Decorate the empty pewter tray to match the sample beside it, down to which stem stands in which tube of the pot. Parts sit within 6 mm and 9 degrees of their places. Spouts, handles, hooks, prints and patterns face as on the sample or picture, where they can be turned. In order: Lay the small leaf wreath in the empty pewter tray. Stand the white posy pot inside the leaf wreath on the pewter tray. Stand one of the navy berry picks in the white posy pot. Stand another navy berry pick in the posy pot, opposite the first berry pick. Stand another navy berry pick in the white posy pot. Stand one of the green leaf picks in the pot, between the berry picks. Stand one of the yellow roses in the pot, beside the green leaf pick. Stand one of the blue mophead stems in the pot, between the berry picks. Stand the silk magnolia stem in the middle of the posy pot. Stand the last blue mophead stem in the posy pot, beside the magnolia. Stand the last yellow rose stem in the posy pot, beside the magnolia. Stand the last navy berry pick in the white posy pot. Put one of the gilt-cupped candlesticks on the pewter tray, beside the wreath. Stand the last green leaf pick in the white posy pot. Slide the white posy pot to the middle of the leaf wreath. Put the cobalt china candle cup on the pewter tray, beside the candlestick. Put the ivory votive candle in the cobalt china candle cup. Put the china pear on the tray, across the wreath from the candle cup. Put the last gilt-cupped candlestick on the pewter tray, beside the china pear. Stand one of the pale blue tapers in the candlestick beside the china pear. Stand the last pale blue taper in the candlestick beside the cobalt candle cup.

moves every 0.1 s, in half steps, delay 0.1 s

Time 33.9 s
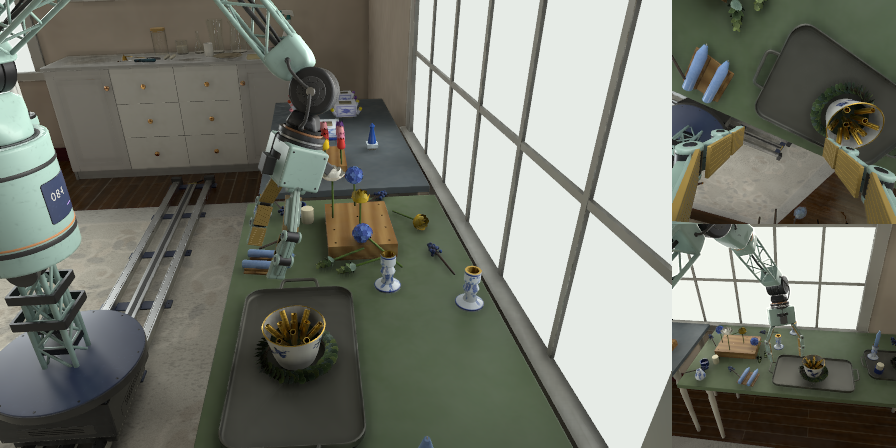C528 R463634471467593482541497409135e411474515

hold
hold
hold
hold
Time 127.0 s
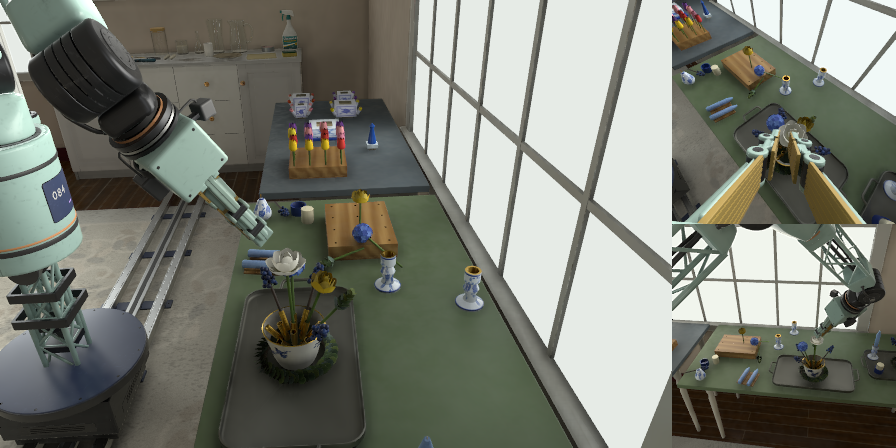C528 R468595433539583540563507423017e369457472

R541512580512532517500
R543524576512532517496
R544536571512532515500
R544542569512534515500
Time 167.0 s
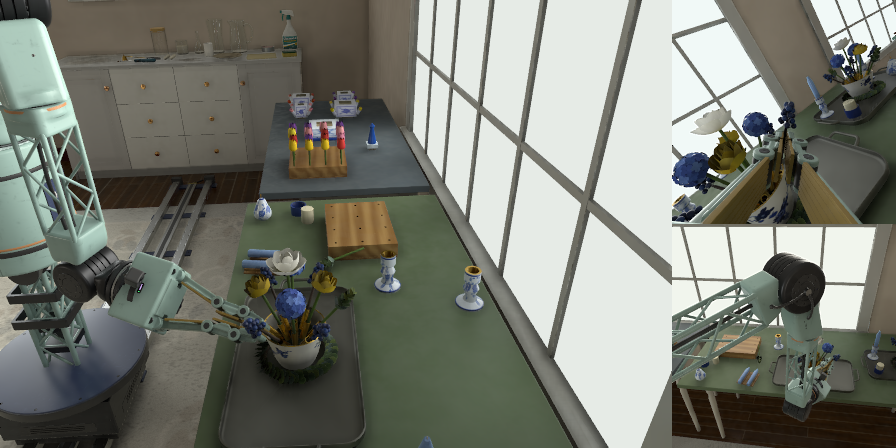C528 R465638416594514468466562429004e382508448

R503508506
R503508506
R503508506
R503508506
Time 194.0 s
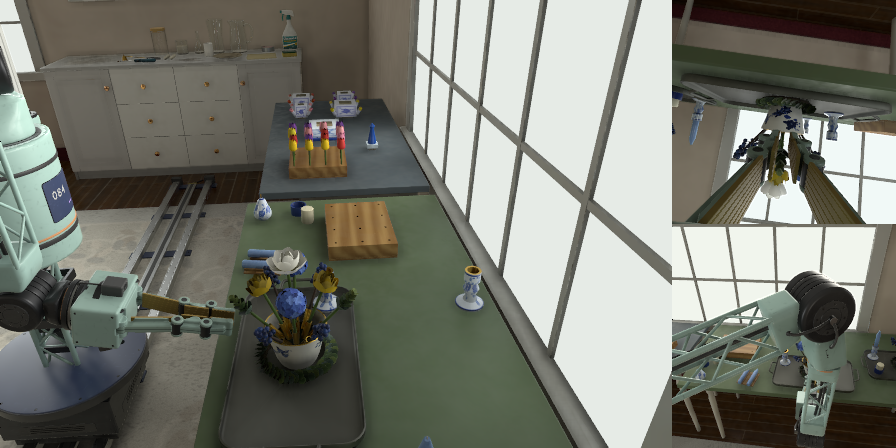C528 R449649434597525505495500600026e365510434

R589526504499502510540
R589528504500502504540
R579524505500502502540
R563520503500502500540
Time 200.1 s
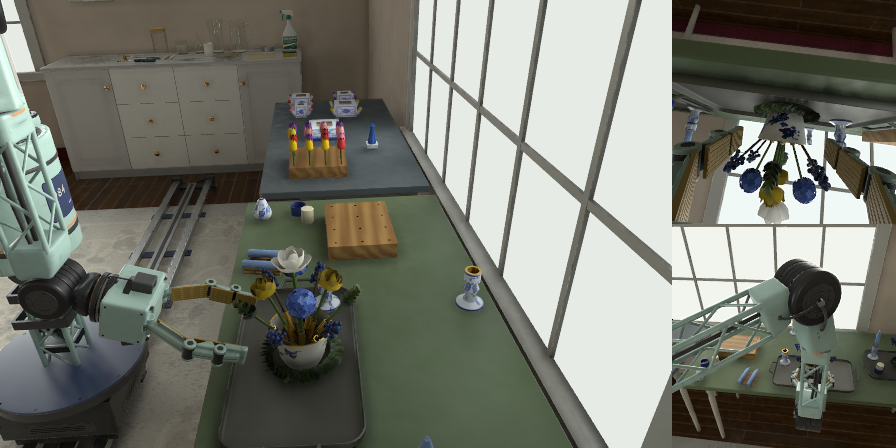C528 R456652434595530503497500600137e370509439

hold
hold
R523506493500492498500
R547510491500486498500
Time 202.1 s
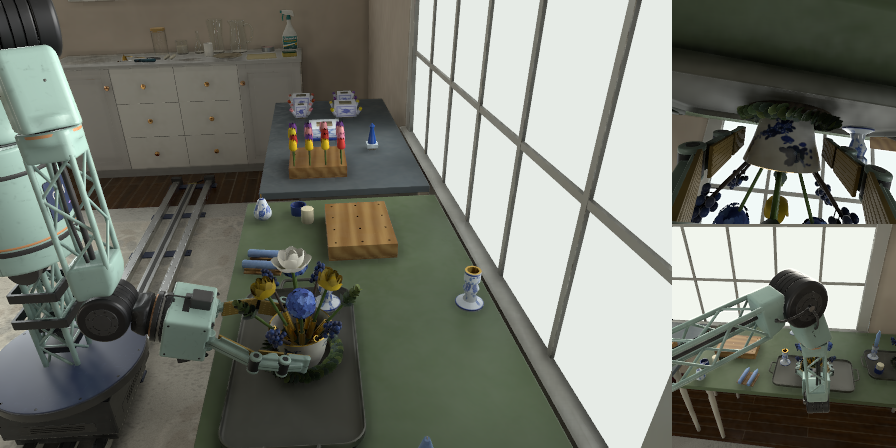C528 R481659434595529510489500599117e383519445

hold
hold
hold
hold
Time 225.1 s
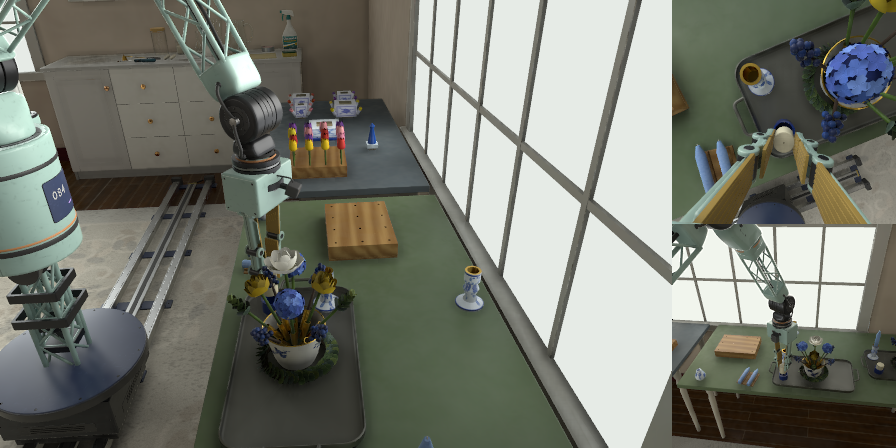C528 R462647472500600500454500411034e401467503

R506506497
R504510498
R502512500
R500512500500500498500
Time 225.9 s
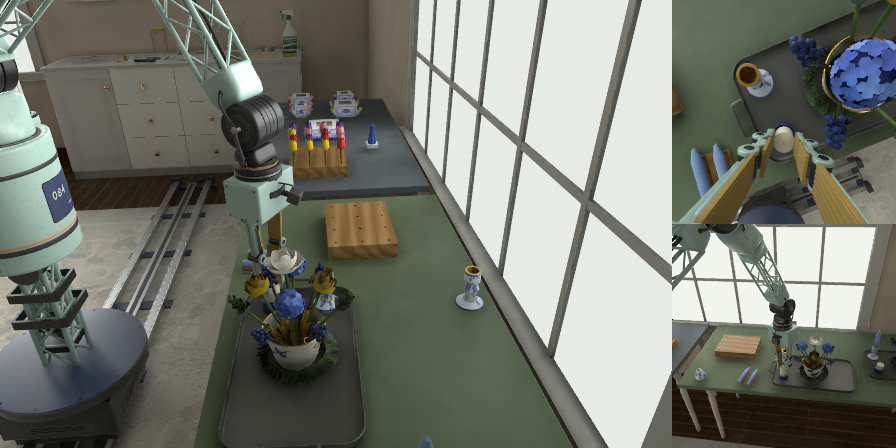C528 R463651472500600501454501411034e403470502

R500510500
R500512500
R498512500
R498512500
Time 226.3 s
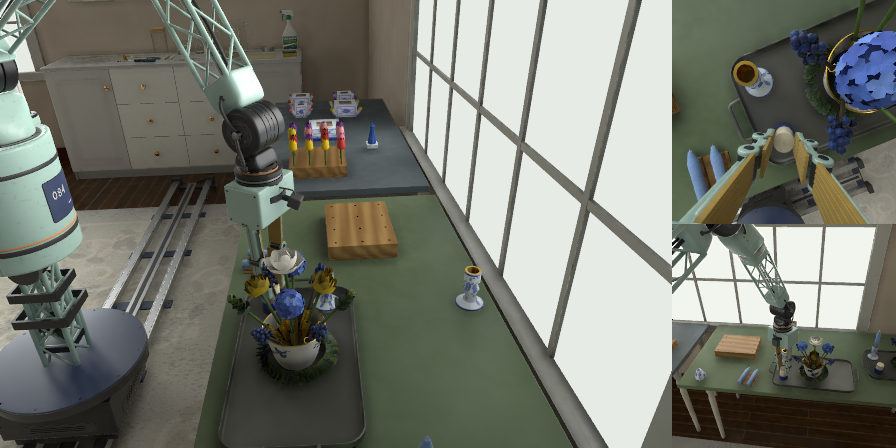C528 R463654472500600501454501411034e404472502

R500512500
R500510500
R500508502500500500518
R500504502
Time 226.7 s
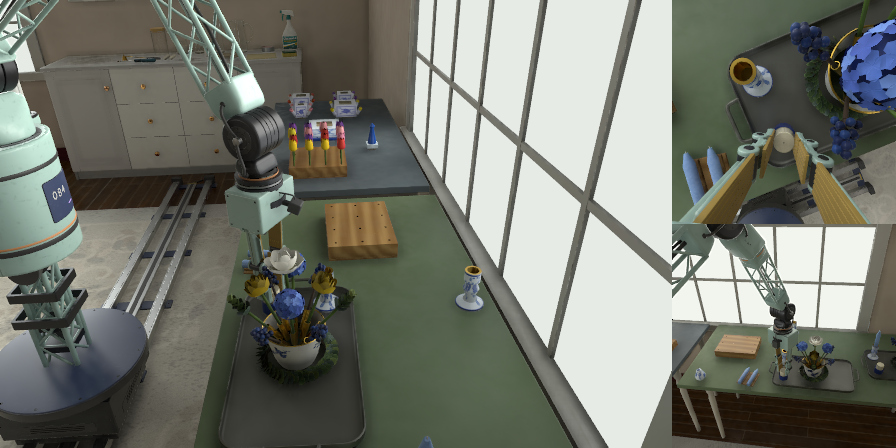C528 R463656472500600501454501411035e404474501

R500502500
hold
hold
hold
R500490500
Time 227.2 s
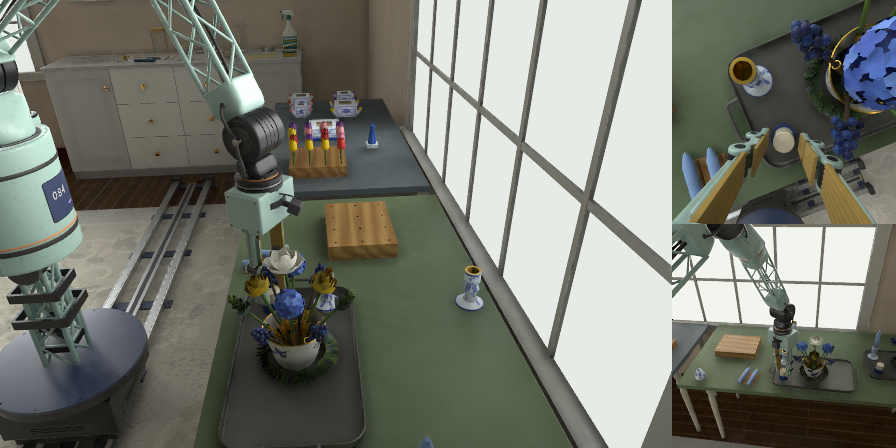C528 R463656472500600501454501411053e404474501

R500476500
R500460500
R500448500
R500426500
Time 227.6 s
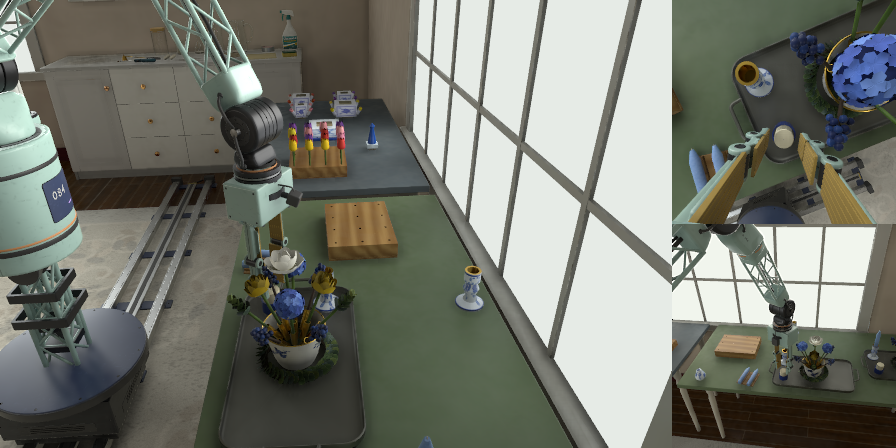C528 R463649472500600500454501411053e401468503

R500408498
R500402498
R500410500
R498422502
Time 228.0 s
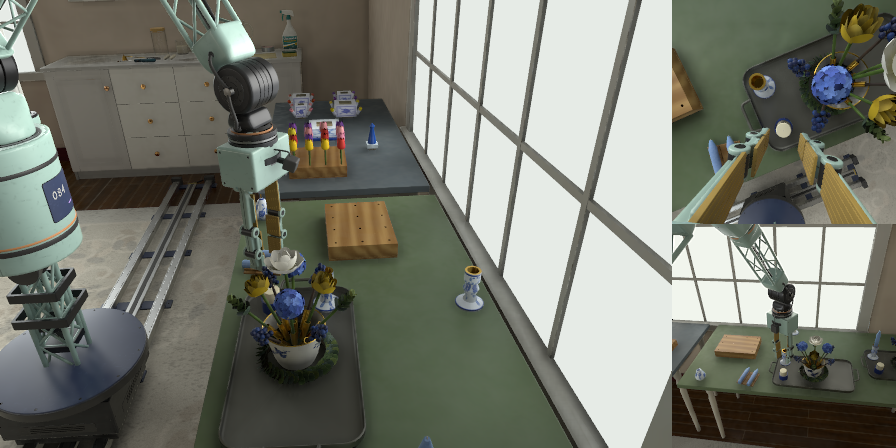C528 R463630472501600500454501411053e393456507

R494438503
R479458508
R462472516
R441486527
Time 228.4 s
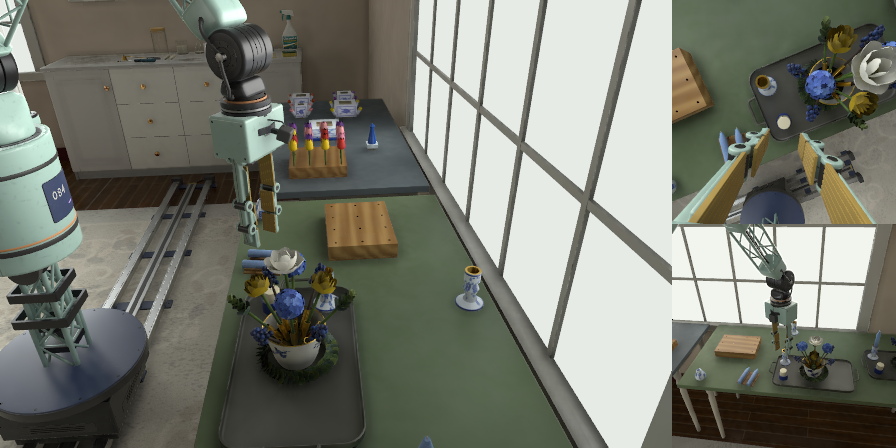C528 R459620474501600500454501411053e387448510

R426496537
R412508544
R407516549
R412520544
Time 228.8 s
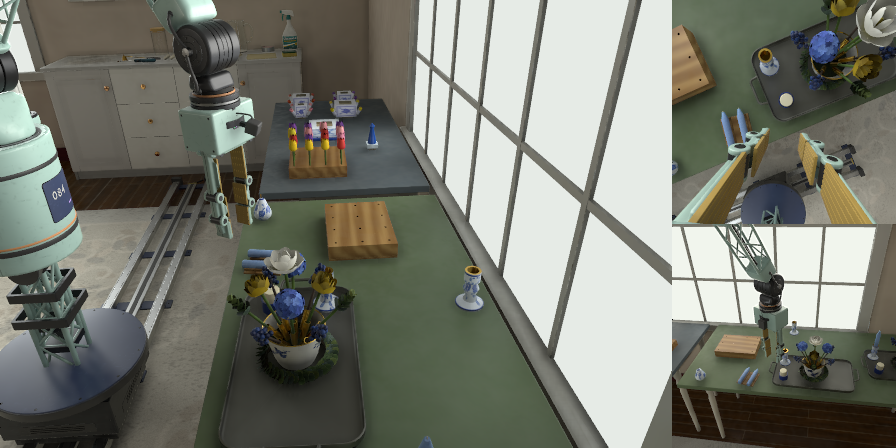C528 R442621482502600500454501411053e380439513

R422518539
R439512529
R456510521
R477506511
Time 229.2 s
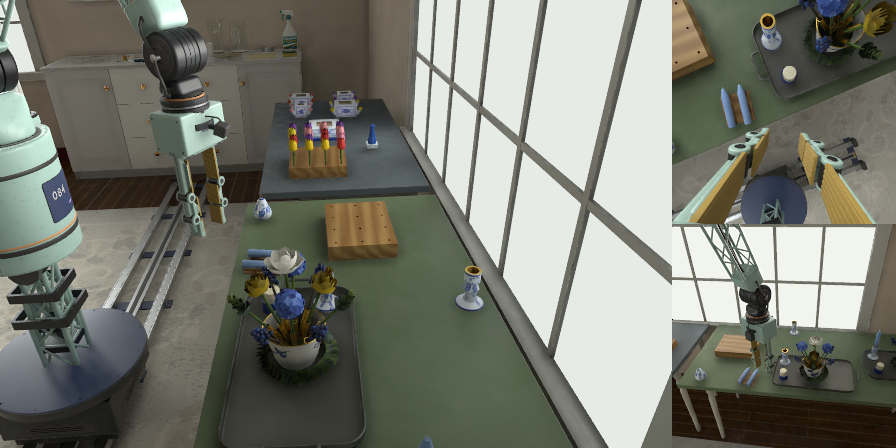C528 R428623489502600500454501411053e376435515

hold
R500500500
hold
hold
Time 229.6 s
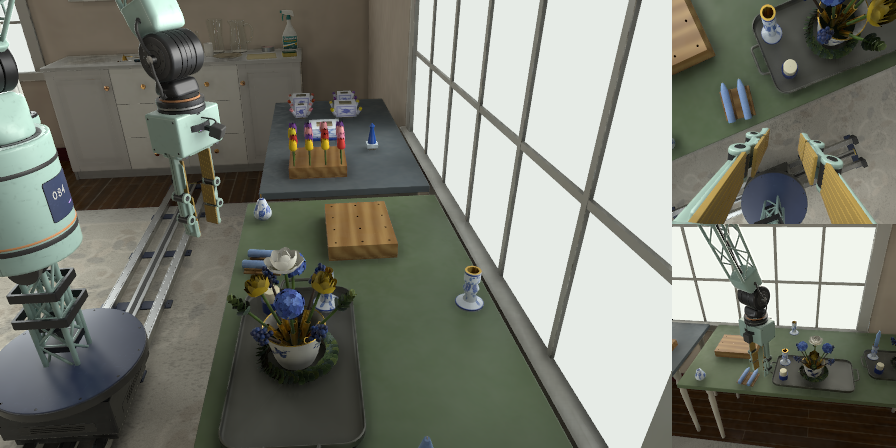C528 R427624489500600500454501411053e376436515

hold
B500496500
B500487500
B500474500
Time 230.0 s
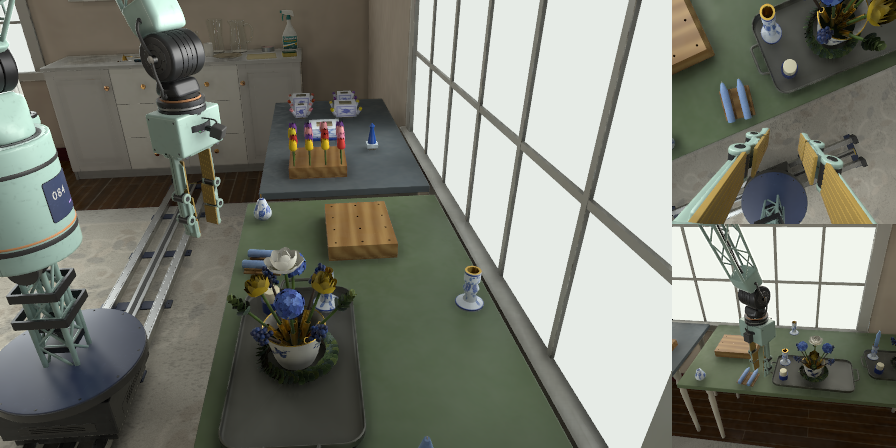C528 R427624488500600500454500411053e377436513

B500461500
B500450500
B500443500
B500441500
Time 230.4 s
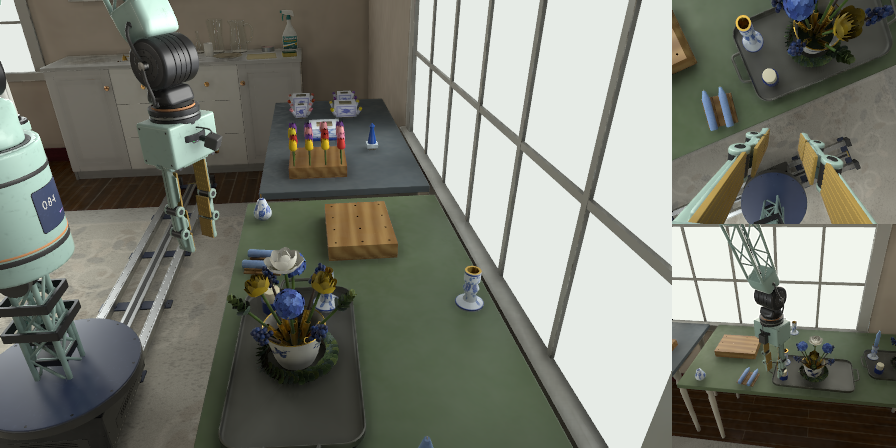C528 R428624468500600500454500411053e378436494

B500441500
B500445501
B500453501
B500464500
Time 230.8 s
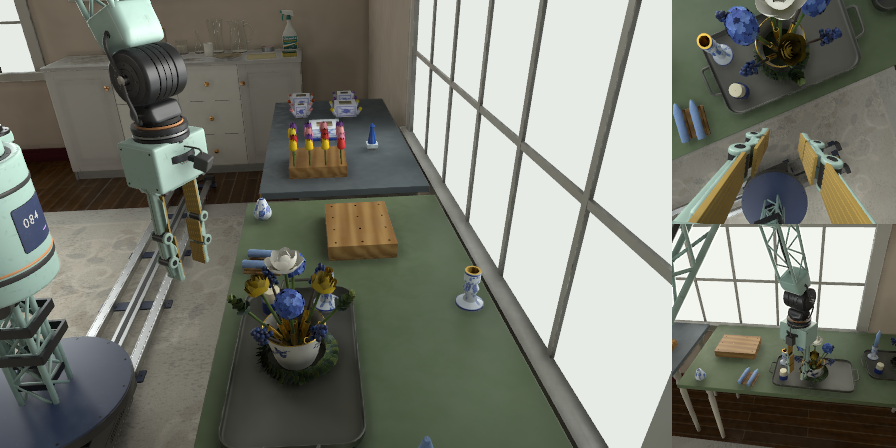C528 R430624445500600501454501411053e379436471

B500477500
B500490500
hold
hold
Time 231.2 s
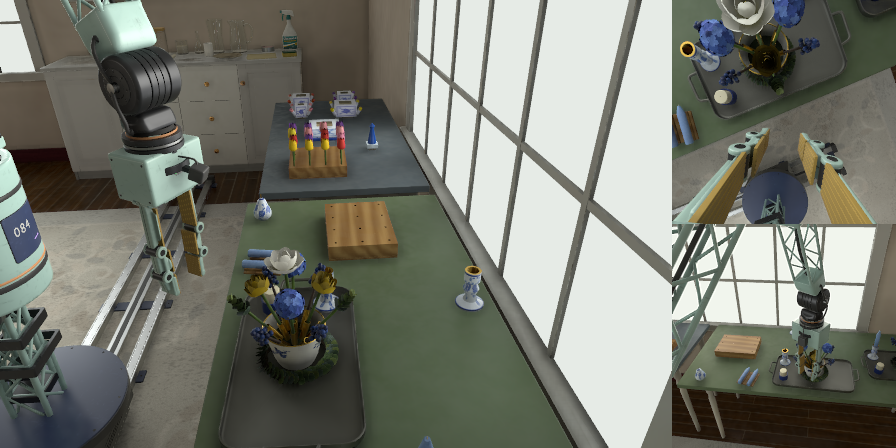C528 R430624439500600501454501411053e380436464

hold
hold
hold
R502502520
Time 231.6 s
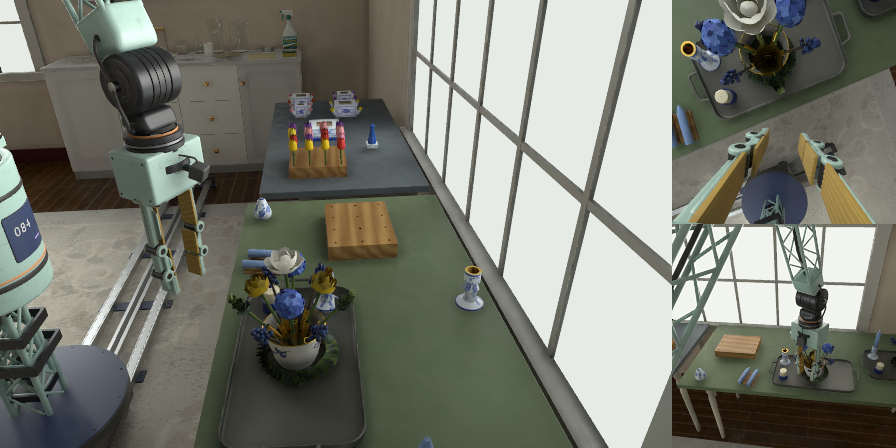C528 R430624439500600501454501411053e380436465

R503504544
R506508572
R508510588
R509510602
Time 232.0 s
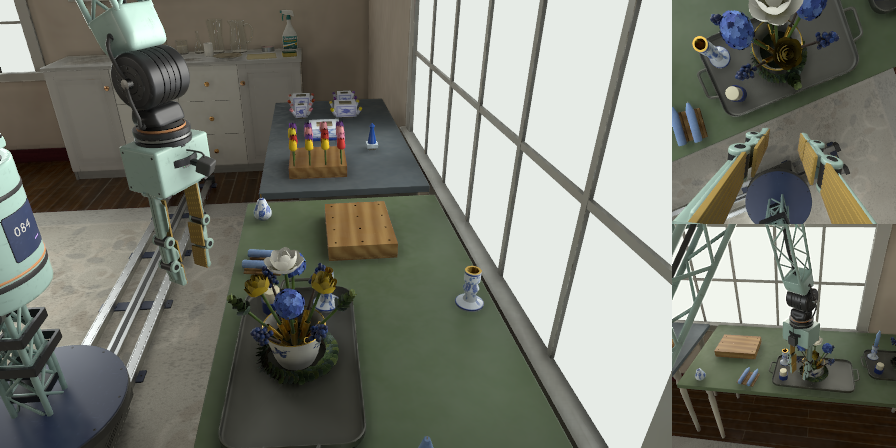C528 R432625452500600500454500411053e383435473

R508510608502500500505
R510510610502498500500
R510512610502494500509
R510512610502490500500
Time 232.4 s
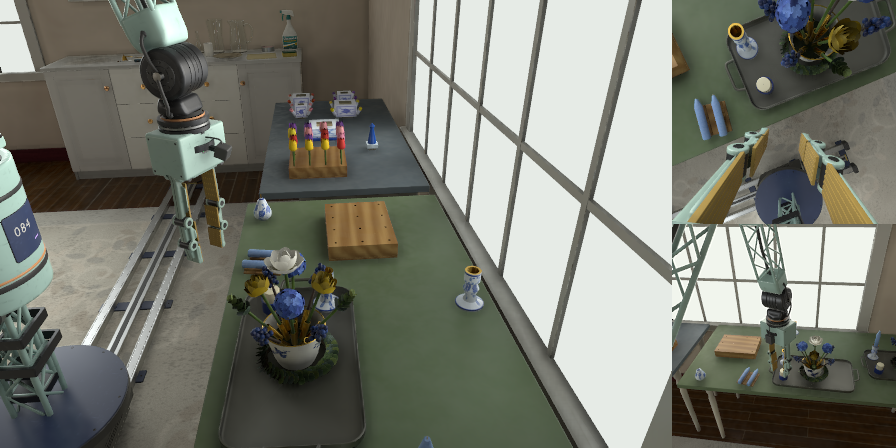C528 R433628475500600499455499411062e387435488

R509512612504488500504
R509512612504484500500
R510510610504482500504
R510510610504482500500
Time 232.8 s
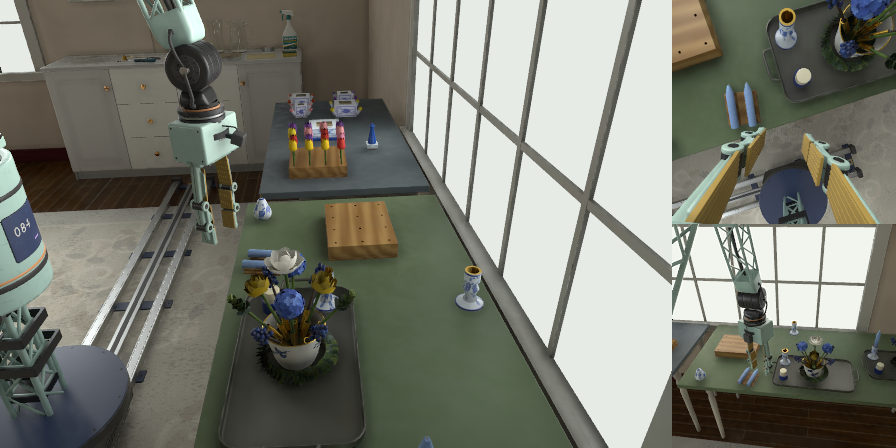C528 R435630498500600499465499406070e391436504

R510512610504482502504
R511512612504482502500
R511512612504482500500
R508510610504482500500
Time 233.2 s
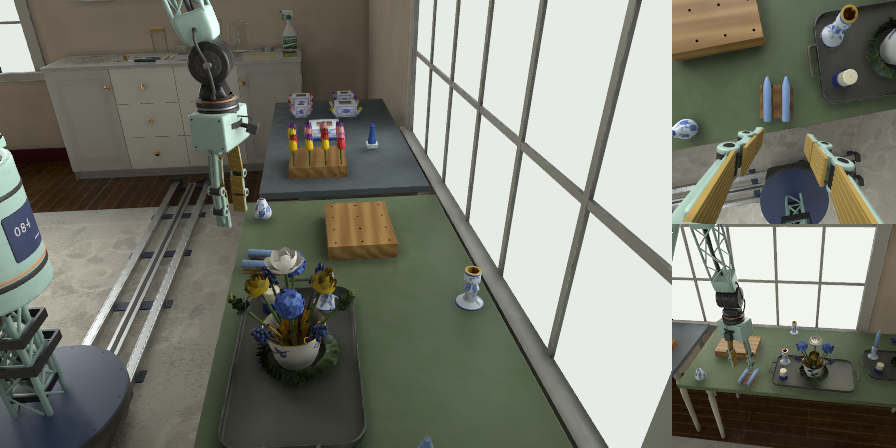C528 R437632521500600499477499403074e394438520

R510510610504482500500
R513510611504482500500
R511512612504482500500
R511512612504482500500
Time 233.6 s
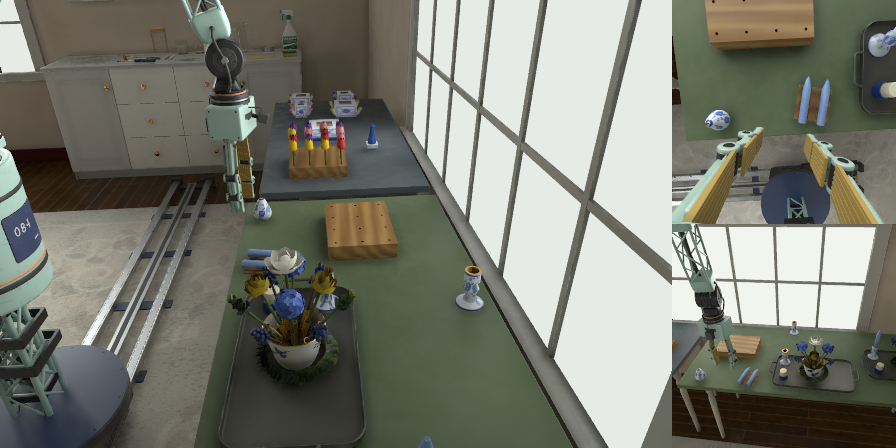C528 R439634544500600498490498401074e395441537

R512512609504482500500
R512512609504484500500
R510514608504484500500
R511516595504488500500
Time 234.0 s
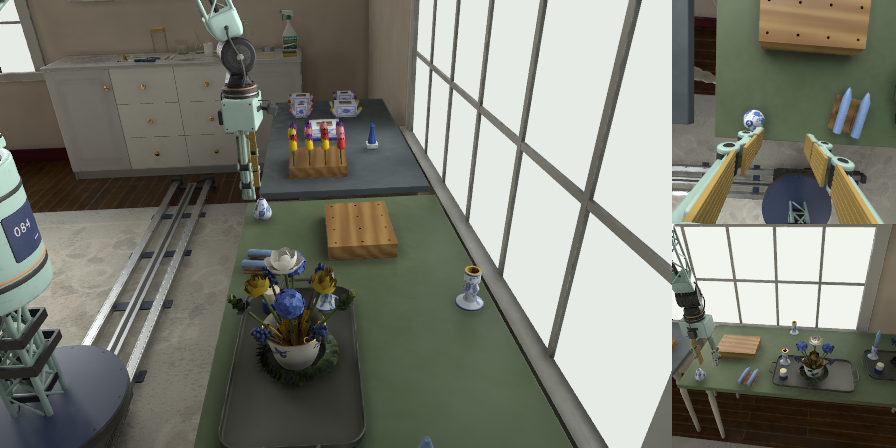C528 R441637567500600498502498400074e395445553

R509518579504492500500
R506522556504496500500
R506526538504498500500
R504520518
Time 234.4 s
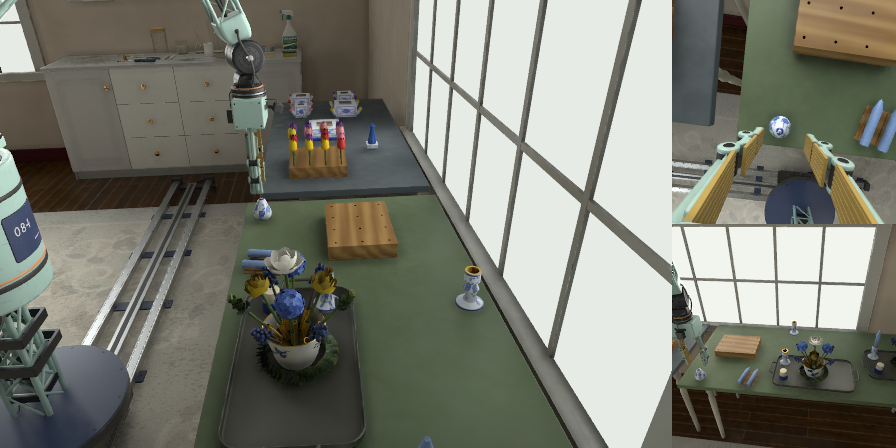C528 R443642580500600498506498400074e397450562

R502510504
hold
hold
R500500500
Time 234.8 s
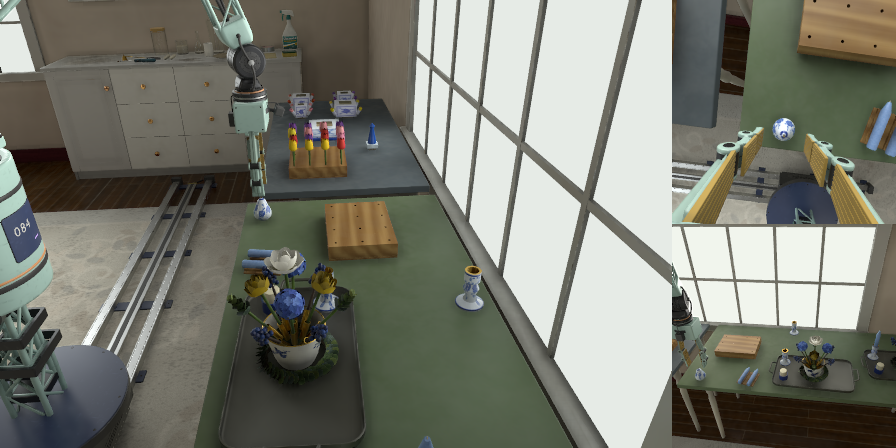C528 R443643580500600500506500400074e397451562

hold
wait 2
R500502502
hold
R500500502
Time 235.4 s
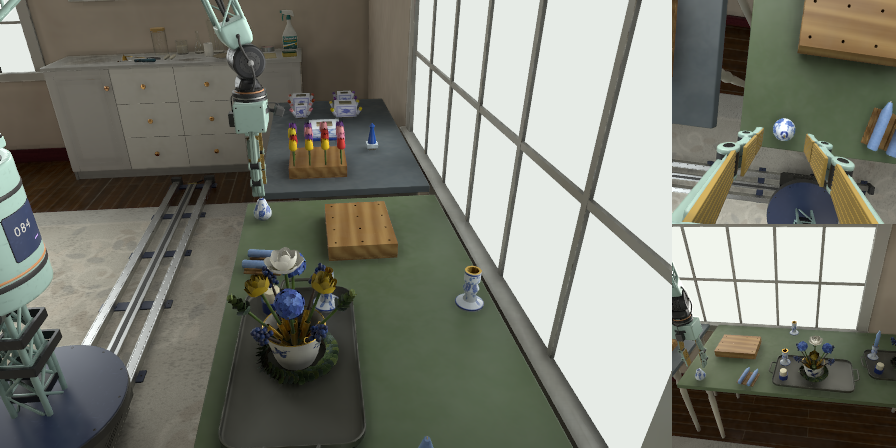C528 R443643581500600500506500400074e398451562

hold
hold
hold
R500512498
R502526498
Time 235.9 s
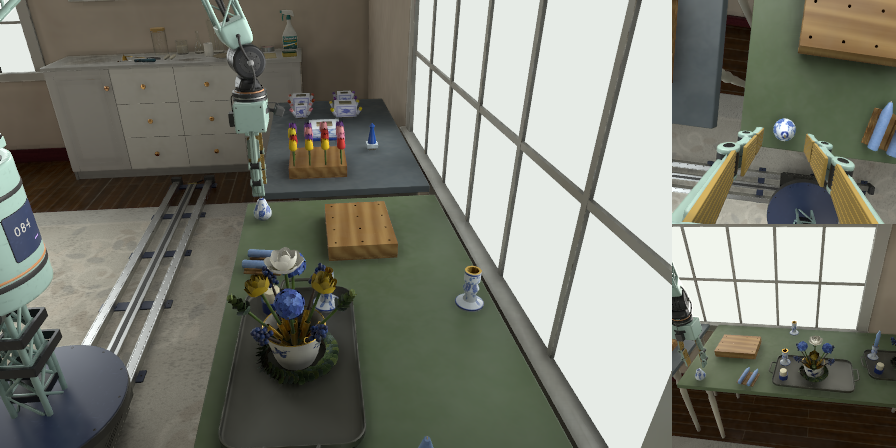C528 R443644581500600500506500400074e398452562

R502542498
R502548500
R500552500
R500550500
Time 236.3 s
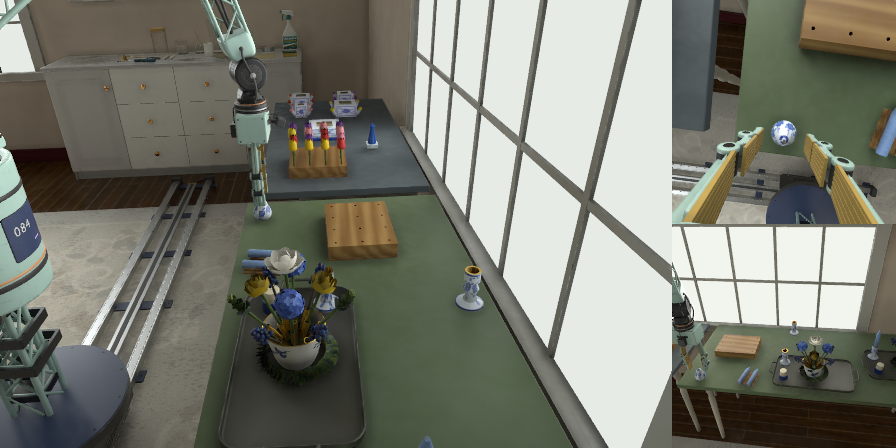C528 R443653580499600500506500400074e403459564

R500542500
R500536500
R500530500
R500526500
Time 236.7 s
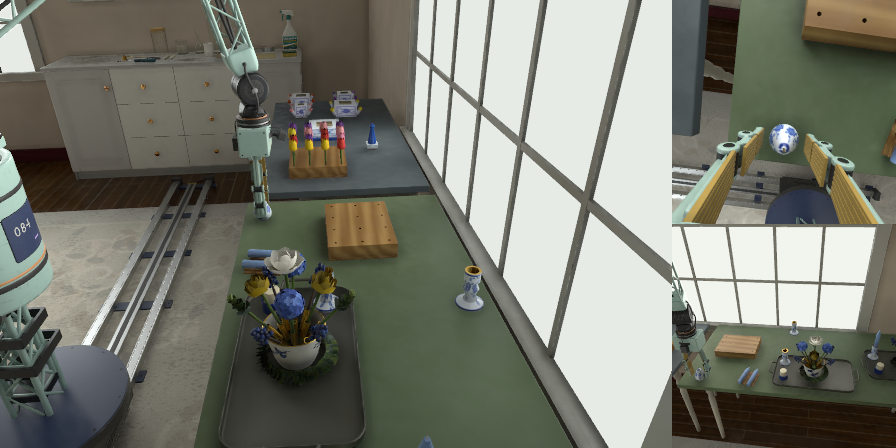C528 R443662580500600500506500400074e408466566

R500518500
R500512500
hold
hold
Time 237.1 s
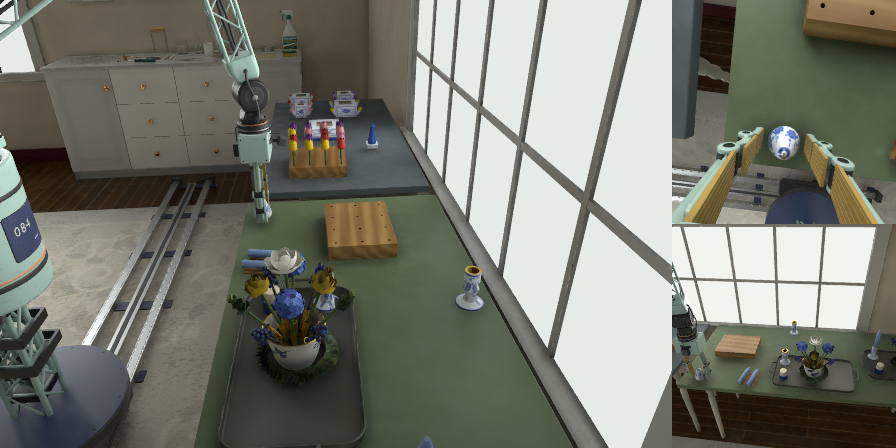C528 R443664580500600500506500400074e409468567

hold
R500500500500500500470
hold
hold
hold
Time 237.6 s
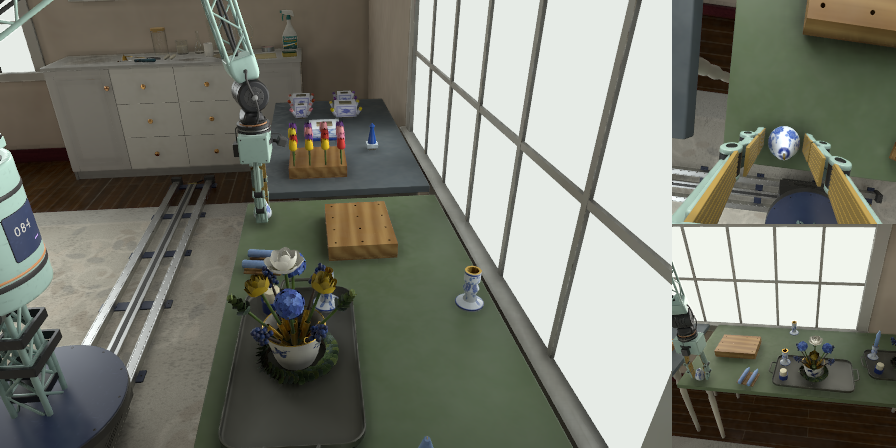C528 R443664580500600500506500400055e409468567

hold
hold
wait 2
R500488500
R500476498
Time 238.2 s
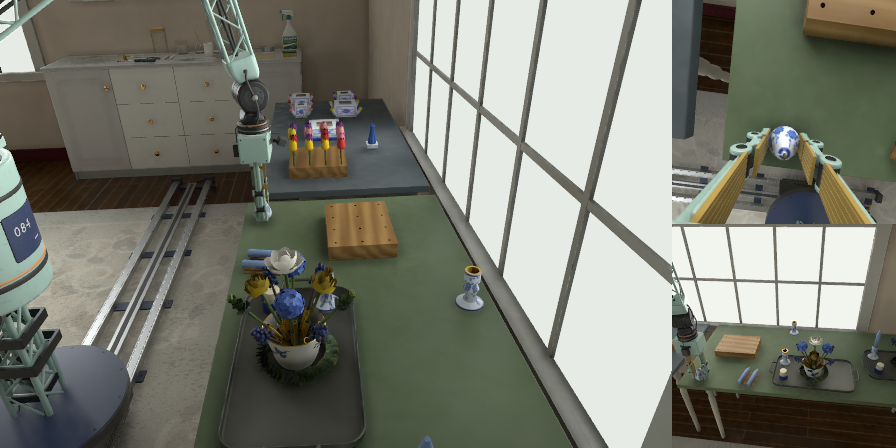C528 R443664580500600500506500400049e409467566

R500464484
R504462465
R505460441
R507462423
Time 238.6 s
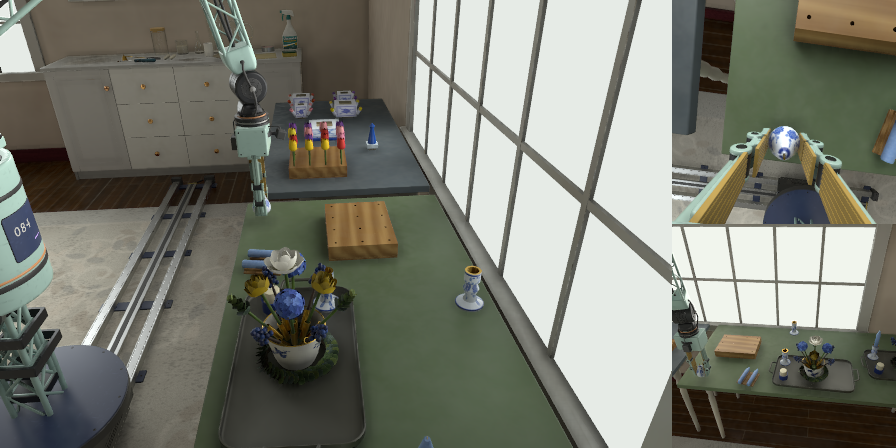C528 R444656574500600500506500400049e406460560

R508462407
R508464396
R504470393
R500476391
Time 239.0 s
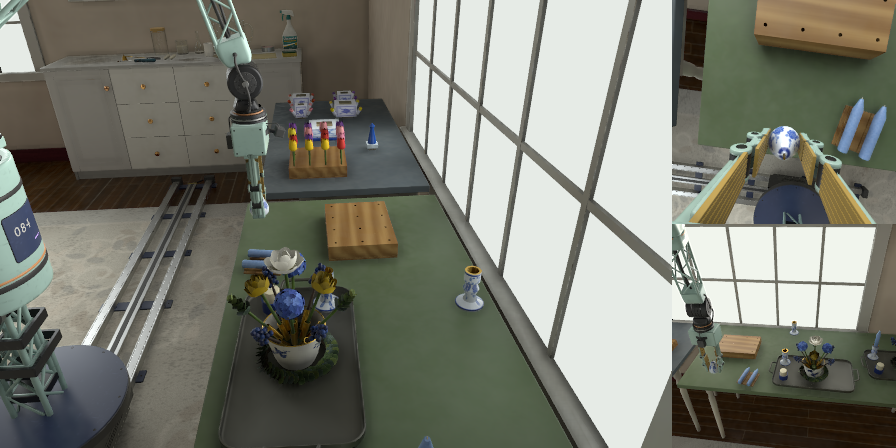C528 R445649553500600501506501400049e405453543

R498480390
R493484388
R489490388
R487492389
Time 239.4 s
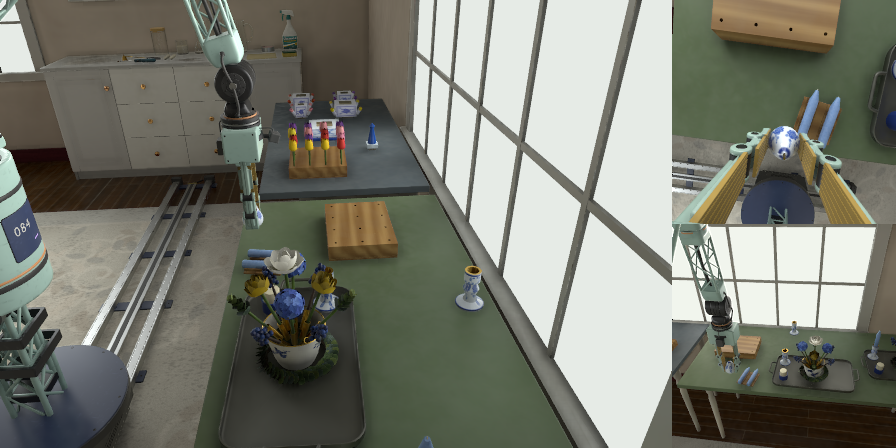C528 R444645530500600501506501400049e405450525

R485494389
R485496389
R485498389
R483498389
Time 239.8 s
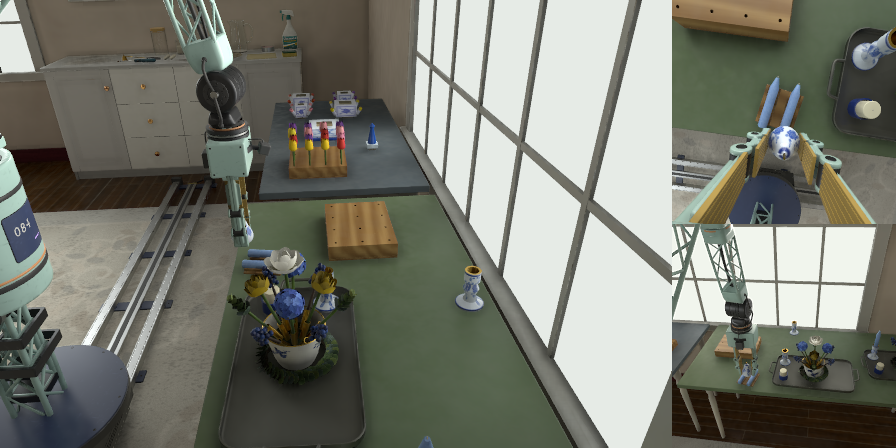C528 R441644507500600502506502400049e404448508

R481500389496498500500
R479502390496496500500
R479504388496488500500
R479504388496480500500
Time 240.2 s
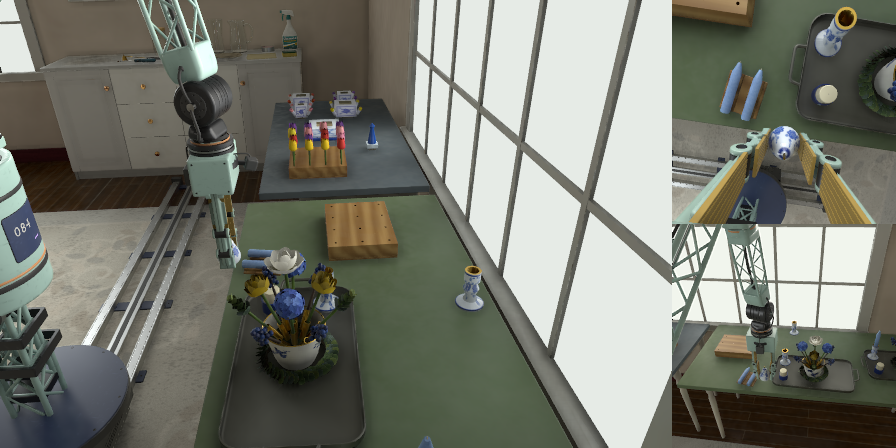C528 R437644483501600501510501401049e401448490

R481504389498472500500
R483504389496468500500
R487506387496466500500
R489506388496466500500
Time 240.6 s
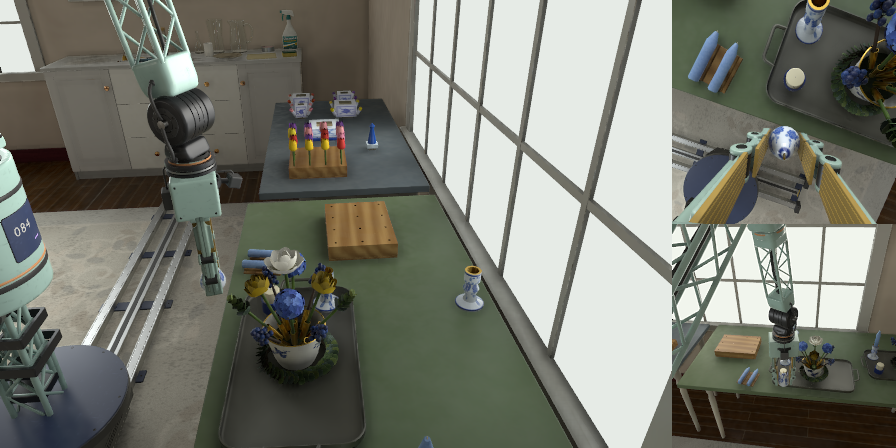C528 R434645460501600502531501405049e397449472

R495506388496466500500
R499508387496466500500
R507510386496466500500
R513510388496466500500
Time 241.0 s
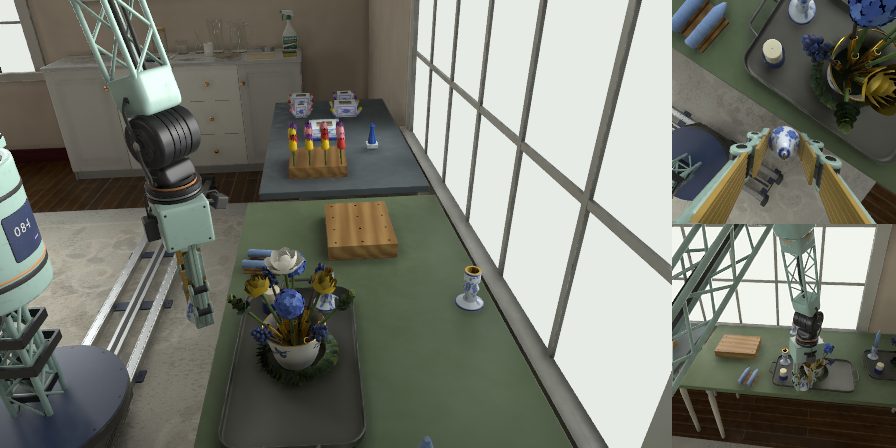C528 R434647437500600502554502416049e394453456

R524510391496466498500
R536512395494466499500
R553516403494466499500
R571518415496466498500
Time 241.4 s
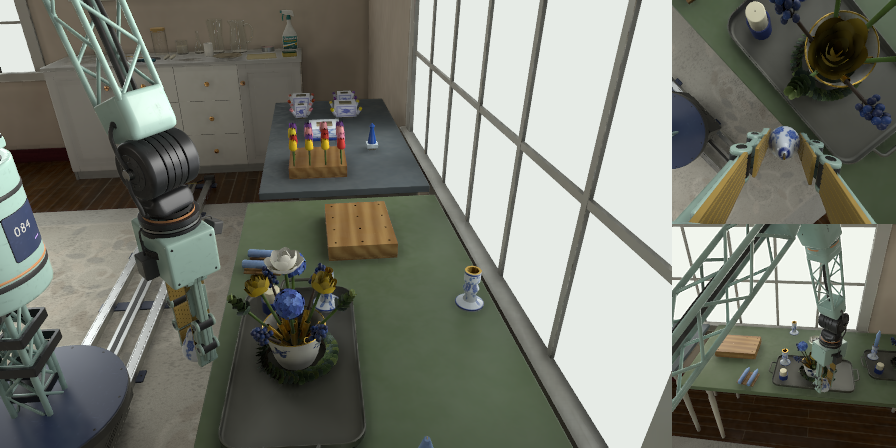C528 R441649415499600502573502432049e394461444

R582520426496466498500
R589520436496468496500
R584522446496474496500
R573524455496482496500
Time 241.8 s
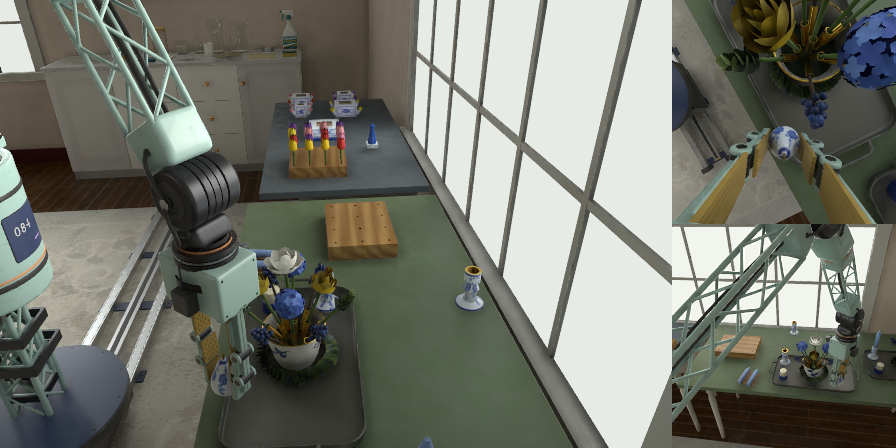C528 R457653401498600502586503449049e400474438

R553528468495490494500
R536528480
R521522490
R508514499
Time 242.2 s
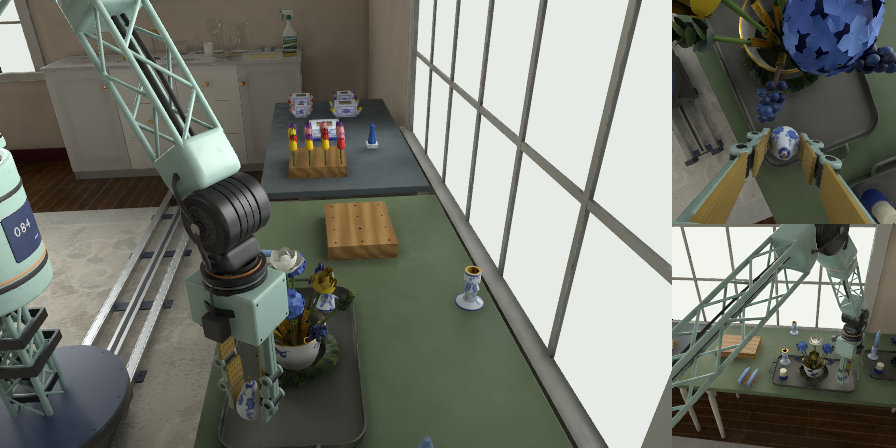C528 R465658396500600500588500453049e404482436

hold
hold
hold
hold
R502510500500502502500
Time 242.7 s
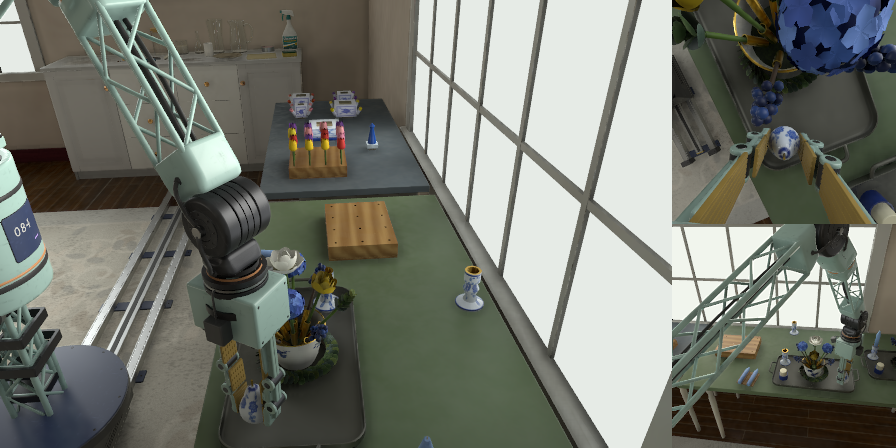C528 R466659396500600500588499453049e404482436

R504518500
R506522499500502500500
R504514498
R500508500
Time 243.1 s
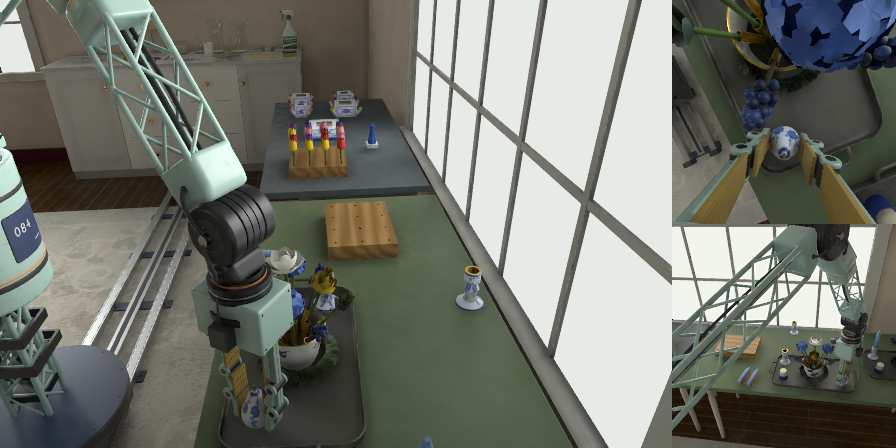C528 R466662396499600500588500452049e406485436

R498506500500500500518
hold
hold
hold
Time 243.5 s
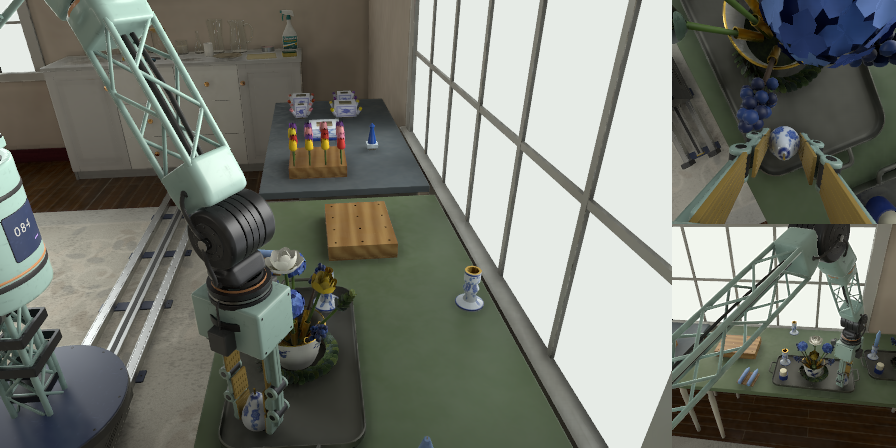C528 R466663396500600500588500452063e406486435

hold
hold
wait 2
R500490500
R500476500
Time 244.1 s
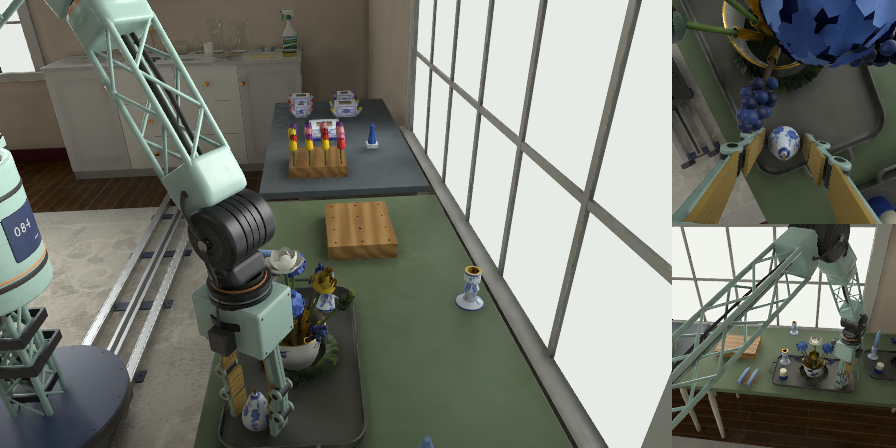C528 R466663396500600500588500452068e405485436

R500458500
R502444500
R502424500
R502406500
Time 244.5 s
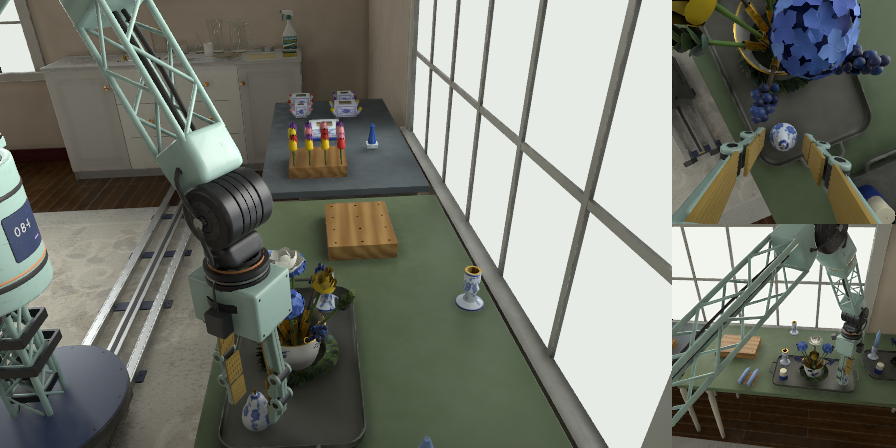C528 R466652396500600499588500452068e402477438

R506394499
R512392501500502498500
R522396502497508494500
R532402502497514492500
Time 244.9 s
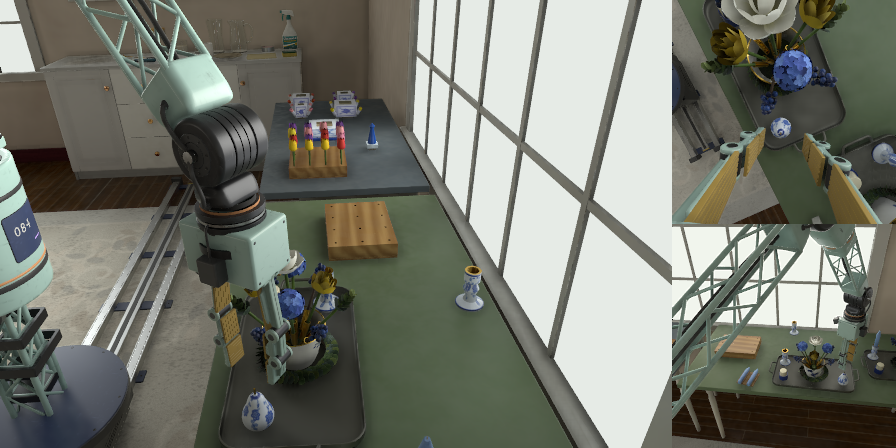C528 R469629396503600498587496450068e395463443

R547418503497522492500
R557440504497526492497
R570462510497528494500
R581478521499530494497
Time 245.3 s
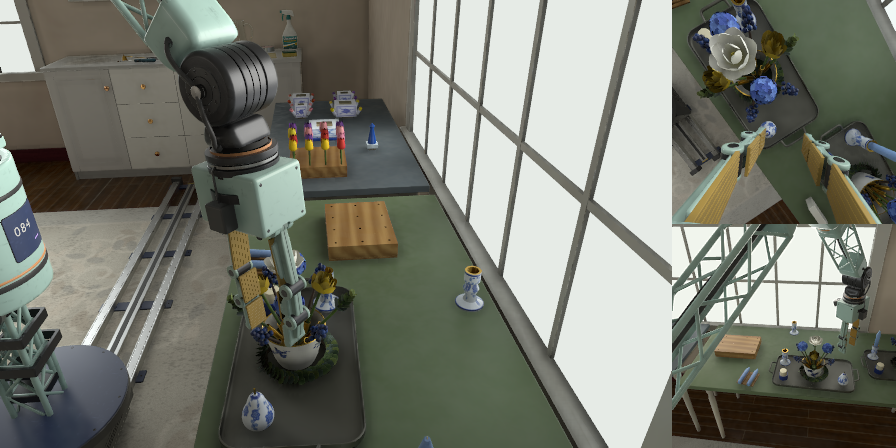C528 R480615397508600495576491436065e394458449

R591490538499534492500
R590496552499536492500
R590500566501536492500
R587506573503536494496
